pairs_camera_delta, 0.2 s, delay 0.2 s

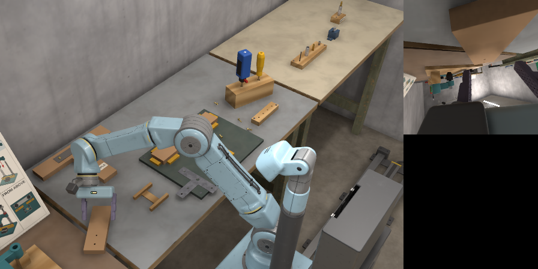R -337 239 1333, 0 100 -7, 100 0 1, 72. Base. Camera 1107, 1 -75 -66

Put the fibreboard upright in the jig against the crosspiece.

position x=+0 y=+3 z=+2 rotation rx=+0.1 ry=-0.1 rz=+0.0
